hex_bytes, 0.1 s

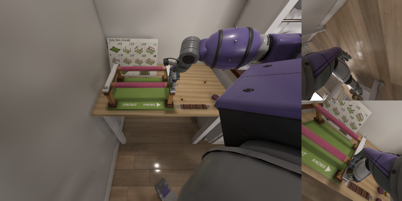R 120 368 426, 1 98 -18, -3 18 98, 19, tips 15 29 124, 24 63 125, 7 64 126, -10 41 66. L -11 842 -447, 92 40 -7, 33 -64 69, 96, tips 15 12 123, 21 -106 124, 4 -106 125, -13 -107 122. Base. Head -40 50. Camera 1325, 0 76 65, 100 0 0

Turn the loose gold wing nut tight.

8008097FC80D877A55D55800800800800800800800800800800800800800800800800800800000800800800800800800800800800800800800800800800800800
